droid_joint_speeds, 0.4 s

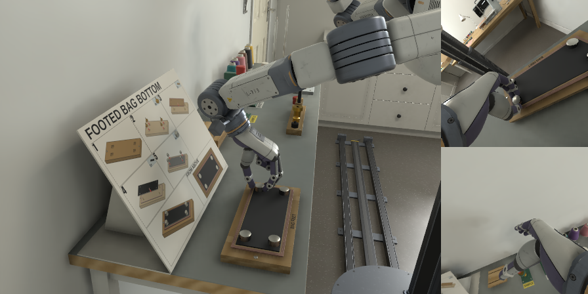R joints 39 63 4 116 -113 84 -91, 544 -362 459, 49 66 -57, 75 -65 -11, 96, tips 15 -12 123, 21 106 124, 4 106 125, -13 107 122, -28 104 102. L joints 82 26 -113 60 113 -97 -157, 527 241 43, 0 0 -100, 99 -14 0, 18, tips 14 -30 124, 24 -63 125, 7 -63 125, -11 -43 56, -22 -42 51. Torso joints 781. Base. Camera 576 1036 515, 5 -90 -43, -100 -6 2

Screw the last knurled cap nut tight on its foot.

[-0.02, 0.00, 0.02, 0.00, 0.00, 0.00, 0.00, 0.00, 0.000, 0.000, 0.000, 0.000, 0.000, 0.000, 0.000, 0.000, 0.000, 0.000, 0.000, 0.000, 0.000, 0.000, 0.000, -0.11, 0.50, 0.25, 0.20, 0.59, 0.70, 1.53, 0.77, 0.000, 0.000, 0.000, 0.000, -0.003, -0.001, -0.001, -0.004, 0.000, 0.000, 0.000, 0.000, 0.000, 0.000, 0.000, 0.002, 0.000, 0.000, 0.000]
